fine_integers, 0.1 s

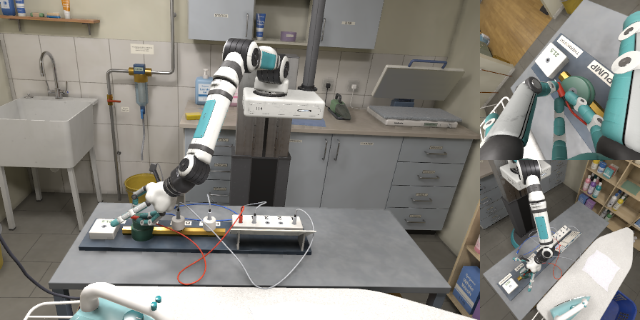R 602 -439 103, -16 -69 -71, 16 69 -70, 18, tips 0 -17 147, 113 -37 129, 11 13 146, -11 13 147, -113 -36 129. Base. Camera 1527 -186 706, -91 5 -40, 3 100 6
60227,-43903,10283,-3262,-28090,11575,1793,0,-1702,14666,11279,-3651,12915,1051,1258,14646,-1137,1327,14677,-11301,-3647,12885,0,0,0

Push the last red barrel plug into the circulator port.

60224,-43782,9950,-3261,-28082,11571,985,0,-1196,14667,11247,-3669,12981,704,972,14638,-742,1031,14672,-11296,-3656,12952,-14,-12,-1
